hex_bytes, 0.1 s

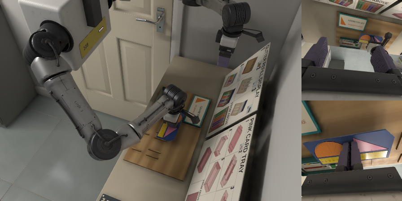R 86 983 740, 0 100 0, -37 0 -93, 4. L 278 698 846, 0 100 0, -37 0 -93, 94. Base. Camera 1048, 0 75 66, 100 1 0

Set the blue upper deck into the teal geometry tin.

770723805800800800F55800800800800800800000800800800
